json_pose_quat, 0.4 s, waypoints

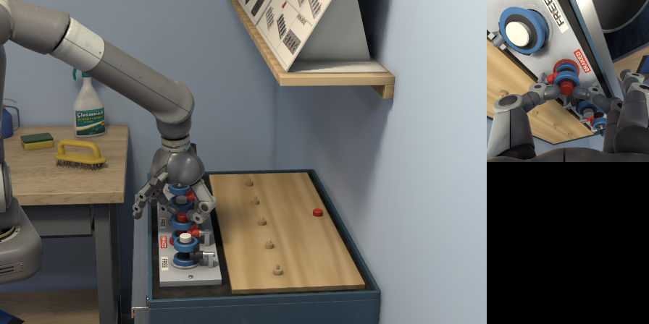R 460 -124 73, 13 12 -98, -56 83 3, 19, tips 0 -24 158, 30 101 173, 0 18 160, -30 100 173. Base. Camera -168 -1582 799, 44 83 -35, 89 -46 2
{"arm": {"position": [0.460, -0.124, 0.073], "rotation": [0.080, -0.289, 0.953, 0.039], "gripper": 0.019, "thumb": [0.000, -0.024, 0.158], "index": [0.030, 0.101, 0.173], "middle": [0.000, 0.018, 0.160], "ring": [-0.030, 0.100, 0.173]}, "base": [0.000, 0.000, 0.000]}

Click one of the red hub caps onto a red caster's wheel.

{"arm": {"position": [0.460, -0.124, 0.072], "gripper": 0.017, "thumb": [0.000, -0.024, 0.157], "index": [0.030, 0.102, 0.173], "middle": [0.000, 0.017, 0.160]}}
